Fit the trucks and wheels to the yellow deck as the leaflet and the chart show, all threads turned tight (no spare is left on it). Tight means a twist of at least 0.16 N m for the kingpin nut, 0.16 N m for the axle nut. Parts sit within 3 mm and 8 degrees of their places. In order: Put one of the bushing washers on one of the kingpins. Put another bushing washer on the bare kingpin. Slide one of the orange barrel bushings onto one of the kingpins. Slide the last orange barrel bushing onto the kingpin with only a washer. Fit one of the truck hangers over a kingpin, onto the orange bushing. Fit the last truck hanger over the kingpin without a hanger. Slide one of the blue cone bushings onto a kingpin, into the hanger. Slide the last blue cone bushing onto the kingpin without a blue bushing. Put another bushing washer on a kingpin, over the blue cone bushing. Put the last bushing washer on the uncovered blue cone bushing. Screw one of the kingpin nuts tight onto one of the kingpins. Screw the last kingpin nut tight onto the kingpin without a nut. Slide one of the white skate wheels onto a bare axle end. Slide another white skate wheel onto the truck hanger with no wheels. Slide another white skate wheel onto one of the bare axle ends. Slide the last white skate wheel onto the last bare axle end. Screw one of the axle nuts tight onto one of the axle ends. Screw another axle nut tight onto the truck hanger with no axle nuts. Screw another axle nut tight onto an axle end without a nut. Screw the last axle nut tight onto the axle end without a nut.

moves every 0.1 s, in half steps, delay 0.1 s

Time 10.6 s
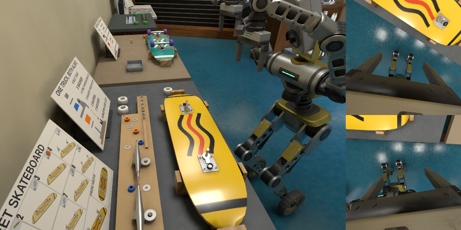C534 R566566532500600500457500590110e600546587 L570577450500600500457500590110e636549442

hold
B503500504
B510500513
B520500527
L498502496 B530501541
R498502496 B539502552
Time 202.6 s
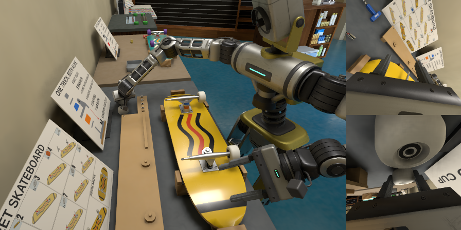C534 R425654522471571564409500459053e494579519 L529605334414550512468429563065e648576322

R546452469495486458500
R565452455492478441500e506466509 Le498500499
R578450447486472432500e506468509
R583450443480470430500e504472505
R584452442476470430500
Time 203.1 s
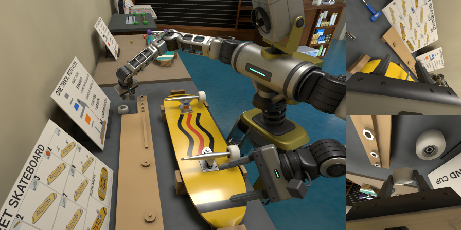C534 R438642513492582556424531444053e496571523 L529605334414550512468429563065e648576322

R584450442470468431500
R585448440465466434500
R585448440460464438500
R585448440455466442500
R584446439451468444500
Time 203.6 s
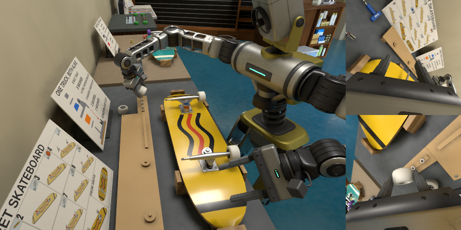C534 R458630499527589537465545418053e497567525 L529605334414550512468429563065e648576322

R584444439446468448500
R581444439441468452500e506498509
R576448443442472457500
R568456447447478464500
R555468460458484473500
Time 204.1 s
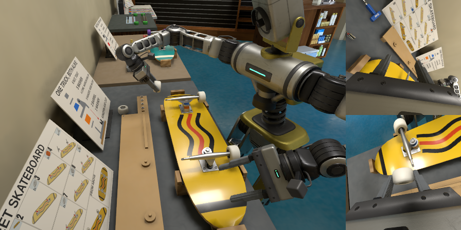C534 R480616483559580509507506400053e499567528 L529605334414550512468429563065e648577322

R537482472468488483500
R521492483481494489500
hold
hold
hold
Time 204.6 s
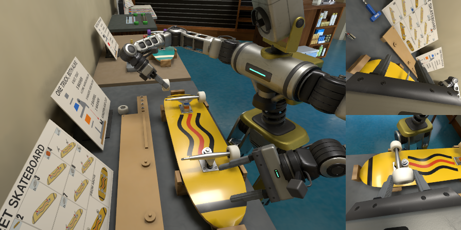C534 R491610475573569495517475405053e501569530 L529605334414550512468429563065e648576322

R500500500500500500500
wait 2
R481524496
R463550497
R463568497e481512472
R475574497e484514477
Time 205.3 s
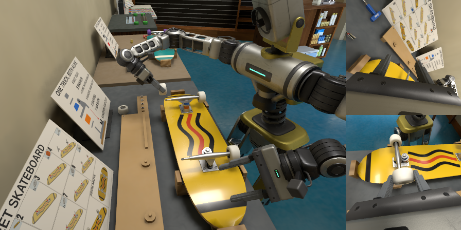C534 R487615474573568495517474405053e499571527 L529605334414550512468429563065e648576322

R491566499
R500552500
R506530502
R510510502
R513500502
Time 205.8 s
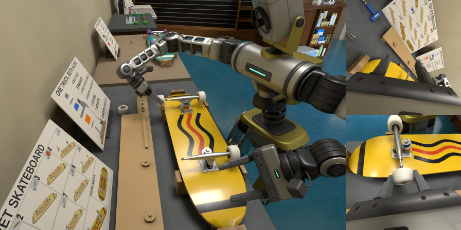C534 R485630474573568495517474405053e496574524 L529605334414550512468429563065e648576322

R515498503
R516498501
R515498503
R513500502
hold
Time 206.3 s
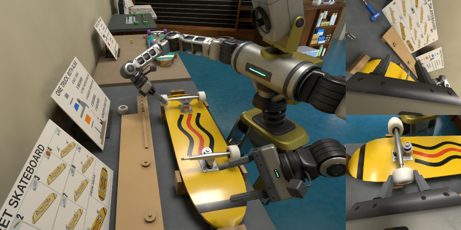C534 R489630475573569495517475405053e498574527 L529605334414550512468429563065e648576322

hold
hold
R512500501
R522500503
R524500504
R520500502
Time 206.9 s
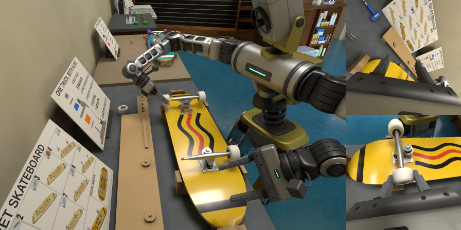C534 R490630475573569495517475405053e500575529 L529605334414550512468429563065e648576322

R513500502
R509500501
R507500500
hold
hold
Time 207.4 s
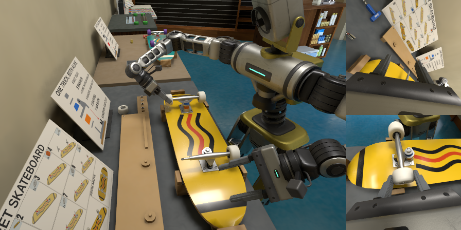C534 R494630476572569495517475405053e501575531 L529605334414550512468429563065e648576322

R500498500500500500500
hold
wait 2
R503500499500500500517
hold
hold
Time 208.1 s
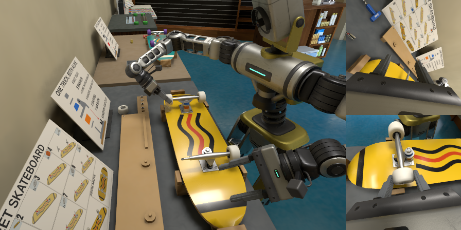C534 R494630476572569494517475405054e501575531 L529605334414550512468429563065e648576322

hold
hold
R494494501499500497500
R486486503
R473474503
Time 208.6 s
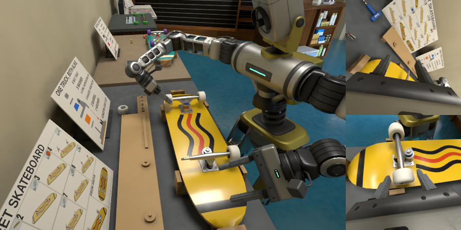C534 R493629476573568494517474405070e501575531 L529605334414550512468429563065e648576322

R462464503
R458468505509512501500
R461482507522530503500
R465498512537550503500
R464508517546566500500
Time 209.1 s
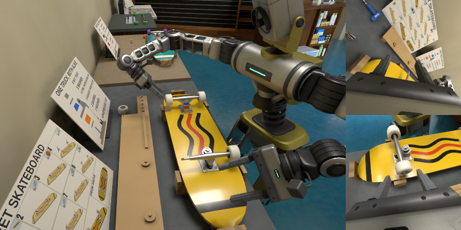C534 R484622477571570491503485401070e499573528 L529605334414550512468429563065e648576322

R463512518550576498500e508494510
R461514517550578498500e509488508
R464516517549580495500
R464516517549582493500
R464516517547584489500
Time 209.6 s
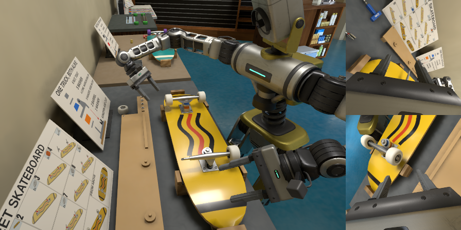C534 R474626482561575477438528426070e501571531 L529605334414550512468429563065e648577322

R463516518544584486500
R463516518540584484500
R464514517537586482500e507494507
R464514517536586479500
R463514518533586477500
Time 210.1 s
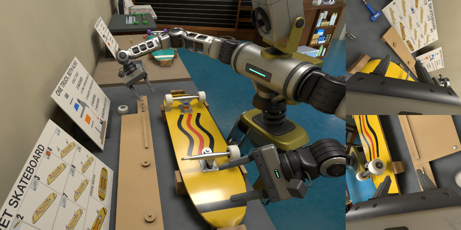C534 R464630487549579463416554504070e503572533 L529605334414550512468429563065e648577322

R463516518531586473500
R461514517528586471500
R463514515526586469500
R463514518523586467500
R463514518519586465500e498500496
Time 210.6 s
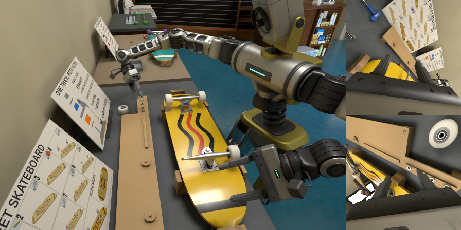C534 R454634491535579450464560571070e503573533 L529605334414550512468429563065e648577322

R463514518519586462500e498504499
R461512517516586460500
R463514518511586459500
R463514518508584457500
R463514518506584456500
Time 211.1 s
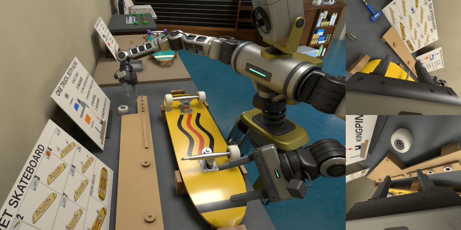C534 R445637496521577440540549578070e503575533 L529605334414550512468429563065e648576322

R461512517503582453500e496526492
R461512517500582451500e496538492
R466514518497574454500e494536491
R471516514496564461500e498528492
R478516507496548471500e497526493
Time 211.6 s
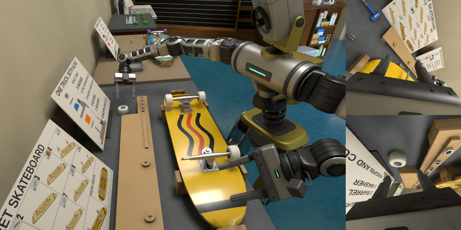C534 R435640501506573432595516525070e501582530 L529605334414550512468429563065e648576322

R483514503498532479500e500520490
R490508500498516489500
hold
R500500500
hold
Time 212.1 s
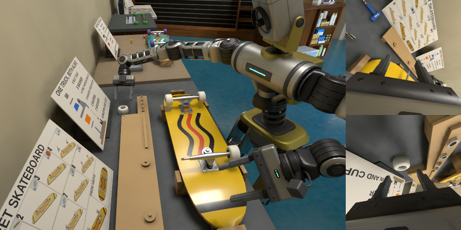C534 R432643502500570429600500499070e500586528 L529605334414550512468429563065e648576322

hold
R500514493
R499526484
R498536479
R499540480
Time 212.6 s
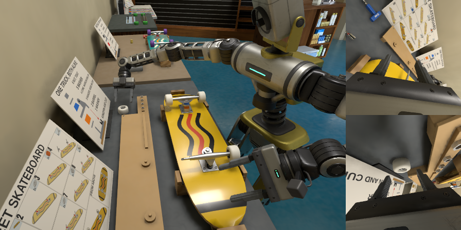C534 R432646500500570429600500500070e500587527 L529605334414550512468429563065e648576322

R499538480
R500534483
R499526487502502501500
R500520490
R501510496500500500500e501512496
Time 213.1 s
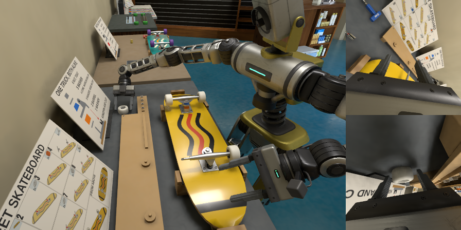C534 R431656495499571429600500499070e499592524 L529605334414550512468429563065e648576322

R499504497e501510496
Re501504498
hold
hold
R500500500500500500460
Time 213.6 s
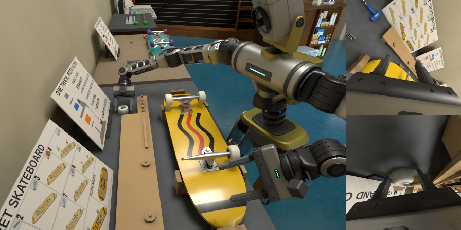C534 R431656495499571429600500499070e499593523 L529605334414550512468429563065e648576322

R500500500500500500460
R500500500500500500460
R500500500500500500490
R500498500500500500490
R500486500500500500490
R501470498
R505452493499494504500
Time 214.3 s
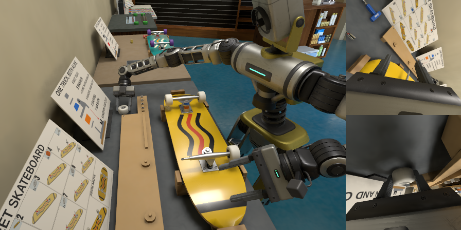C534 R431656494499571429600500499053e499593524 L529605334414550512468429563065e648576322

R511442484500484510500
R522446464501464523500
R535458446502446536500
R544470433500436542500
R547474428498430545500
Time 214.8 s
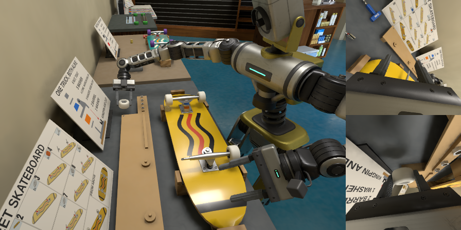C534 R436643487505572431596516523053e503586532 L529605334414550512468429563065e648576322

R548476427495426545500
R547476425494426544500e496492495
R547478425492426543500e491496489
R547478428488426543500e487496486
R547478428486426541500
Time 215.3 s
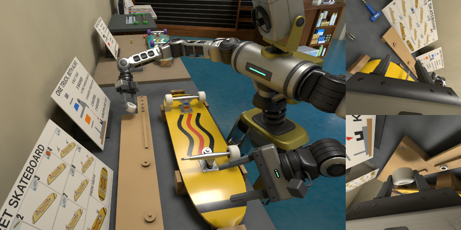C534 R448637468519575436548550572053e503584532 L529605334414550512468429563065e648576322

R548476427484426540500
R548476427480426540500
R547476428478426538500
R547478428477426537500
R546476427475426536500
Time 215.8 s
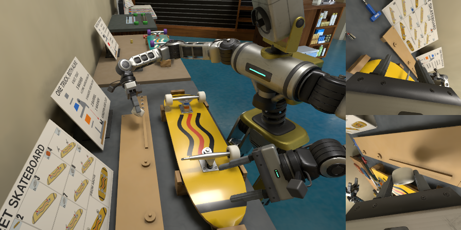C534 R461631448533575442473566570053e499585526 L529605334414550512468429563065e648576322

R546476427472426534500
R547476428470426533500e475504449
R547476428468428532500e476500447
R547476428466428532500
R547476428462428530500
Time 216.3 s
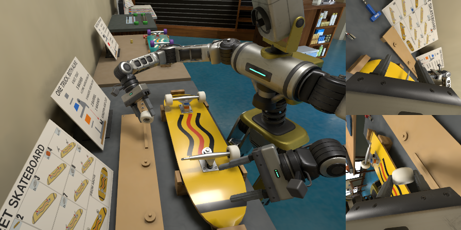C534 R474624429547573450421560514053e492587513 L529605334414550512468429563065e648576322

R547476428462428527500
R547476428460430526500
R546476427457430524500
R546476427455430523500
R546476427454430521500e495498419
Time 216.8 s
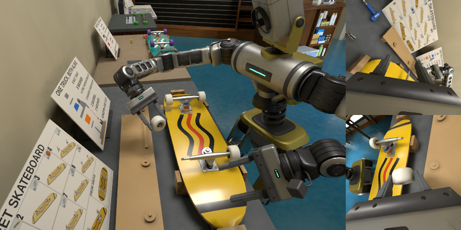C534 R485619412557571459421534449053e488590495 L529605334414550512468429563065e648576322

R547474428449432521500
R547474428449434518500
R546476430447434517500
R545476429448436515500
R540482435450442512500
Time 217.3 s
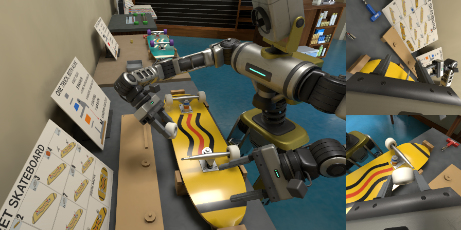C534 R499612390570565469474484405053e489591472 L529605334414550512468429563065e648576322

R535488446457452509500
R525496464468466507500
R516502477479478505500
R506502487489488502500
hold
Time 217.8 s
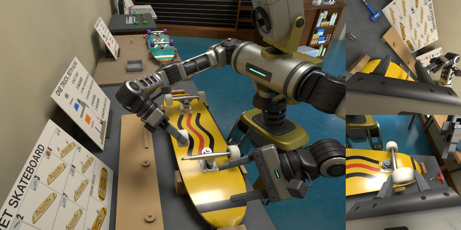C534 R507609378575562477513451414053e494590456 L529605334414550512468429563065e648576322

hold
hold
hold
R488518499
R476536496
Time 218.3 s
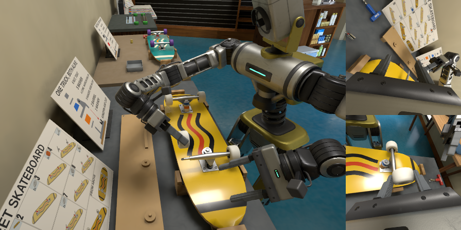C534 R507609377575561477515450415053e494590455 L529605334414550512468429563065e648576322

R469552493
R469558493
R481562496
R494558498e507512490
R501548498
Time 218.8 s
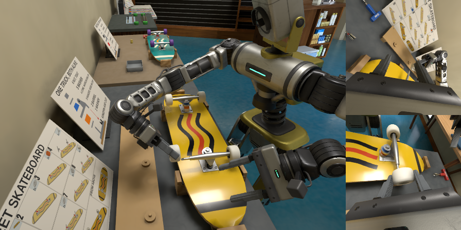C534 R500624376576561477515450415053e497592450 L529605334414550512468429563065e648576322

R502536501500502500500
R506520502
R509506501
R513500502
R515498503
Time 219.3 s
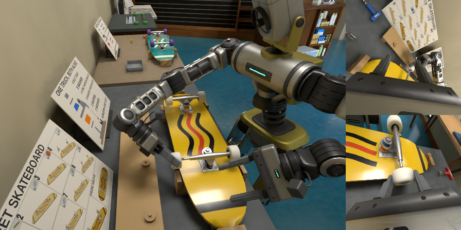C534 R502630376576561477514450415053e498595451 L529605334414550512468429563065e648576322

R517498504
R517498504
hold
R503500499
hold
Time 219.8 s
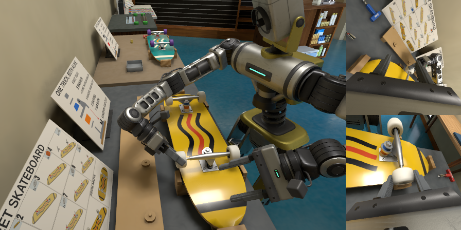C534 R505630377576561477514450415053e497598454 L529605334414550512468429563065e648576322

hold
R512500501
R522500503
R525500503
R520500502
R515500503
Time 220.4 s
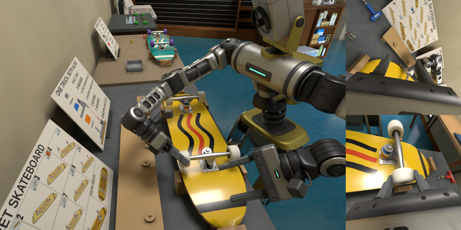C534 R508630377575561477514450415053e497600456 L529605334414550512468429563065e648576322

R512500501
R507500500
hold
hold
R500500500500500500500
hold
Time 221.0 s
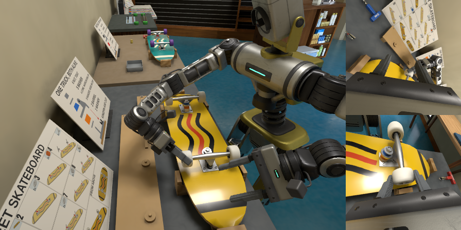C534 R510630378575561476514450414053e496601458 L529605334414550512468429563065e648576322

hold
hold
R503500499500500500511
hold
R500500500
hold
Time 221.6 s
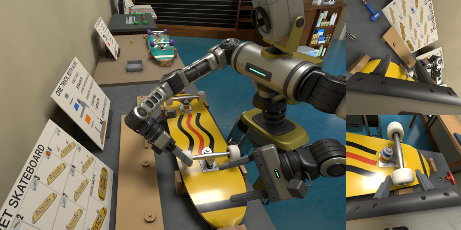C534 R511630378575561476513450414064e496601458 L529605334414550512468429563065e648576322

R496496502
R492490504500498500500
R481482506
R466472511
R460460512
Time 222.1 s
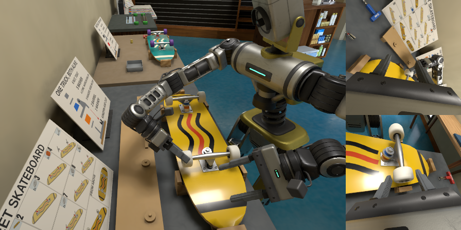C534 R508627379575561477514450415064e496599457 L529605334414550512468429563065e648576322

R466448511
R478450507
R491470503
hold
hold
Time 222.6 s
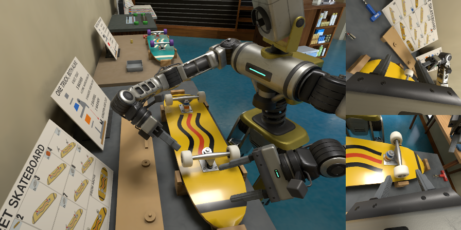C534 R501617381575561477514450415064e494593456 L529605334414550512468429563065e648576322

hold
B500500493
B500500478
R499500502 L499500502 B500500460
R498500503 B500500445
L498500503 B500500437
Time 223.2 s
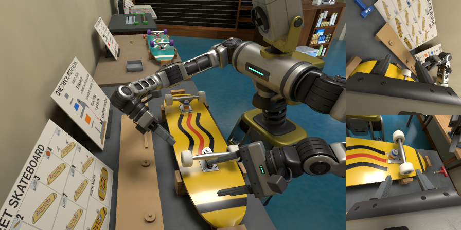C534 R497617389573561471507450414064e495593463 L521605340415550519473429565065e641576319

B500500435
B500500439
B500500449
B500500463
L501500498 B500500481
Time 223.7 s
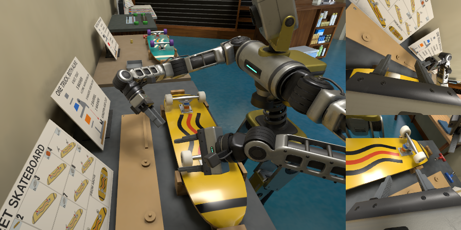C534 R488617412565561455488450414064e502593485 L500605359422550537488429569065e612576312

R501500498 L502500497
hold
R501500498
hold
hold
R495498525504500505500 L493508524509498494460
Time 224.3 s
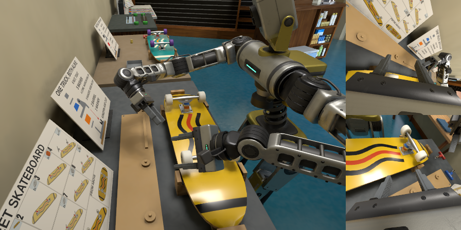C534 R487617414564561454487450414064e504593488 L499605361422550538489429570065e609576312

R491498555509500511500 L484516552521494488500
R485498585512500518500 L475524582531492480500
R481498601514500522500 L471528599537488475500
R479494614517500524500e505480591 L468532609540486470500
R479494619519500525500e509470592 L467532614542486468500
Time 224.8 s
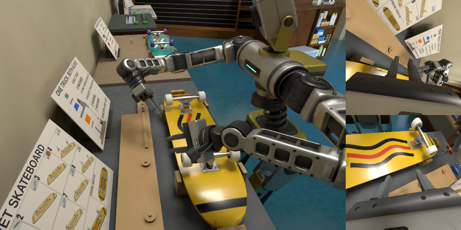C534 R485617427558570459491455411064e504592501 L495609373426551543478420556025e593574310

R477494621521500526500e515462591 L466532615542486468500
R476494622521498526500e521464585 L466532615540484467500
R478494623519498525500e527458584 L465534614539484464500
R478494623519500525500e532458580 L465532614539484464500
R476492622519500525500e538466575 L466532613538484463500
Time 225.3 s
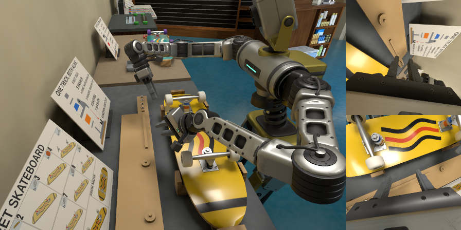C534 R479615458538588473501470405064e508583525 L486617404435554554448417521025e561577318

R477492621519500525500e541478567 L466532613537484460500
R477492621519500525500e543484561 L466532613536484459500
R477490621519498525500e545482558 L466534613535484461500
R479490612517498524500 L464534611533482460500
R482492597517500521500 L464534611531482458500e444542598
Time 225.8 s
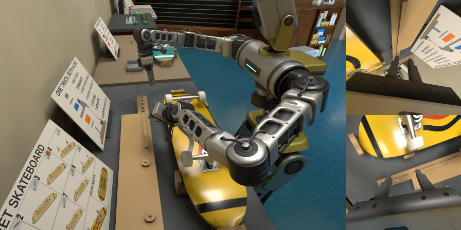C534 R473613491516598489506488401064e519576544 L477626434447555564421439487025e538590338

R485494575513500516500 L464530611530484457500
R491496552509500511500 L465532610528484456500
R495498528 L465530603526486459500
L469528590522488464500
L475522568515490474500
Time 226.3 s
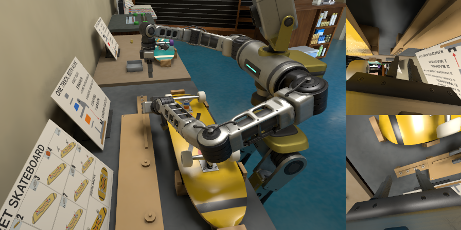C534 R469612512500600500507500400064e527575551 L468636467460555573409484462025e526599365

L481516545509492484500
L490508522504496491500
hold
hold
hold
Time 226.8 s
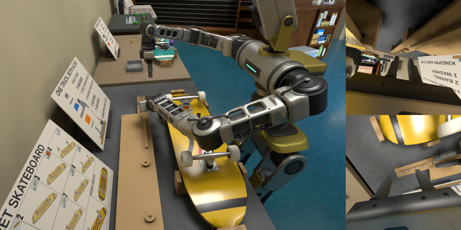C534 R469612512500600500507500400064e527575551 L464639479464555576410501457025e525602378

L498500499
hold
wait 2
L493502510486500495500
L487502523474500489500
L484506533472498488500
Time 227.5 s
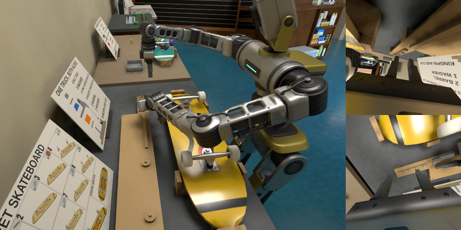C534 R469612512501600500507500400064e527575551 L463640479465558574410500457025e524600380

L484516533480498491500
L484522530489500495500
L485526529
L488524524
L490516518
